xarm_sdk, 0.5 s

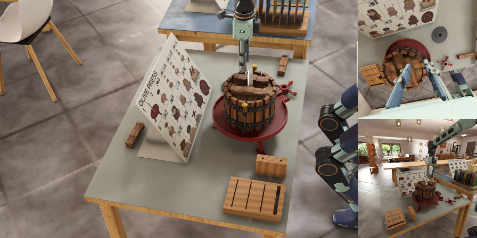R 486 231 273, 0 0 -100, 1 -100 0, 42. Base. Camera 270 1527 1274, 25 -68 -69, -96 -26 -9
arm.set_servo_cartesian([486.2, 231.1, 272.9, -179.9, 0.0, 0.6])
arm.set_gripper_position(260)
base.move(0.0, 0.0, 0.0)

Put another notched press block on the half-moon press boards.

arm.set_servo_cartesian([472.1, 90.1, 246.6, -179.7, 0.3, 26.2])
arm.set_gripper_position(311)
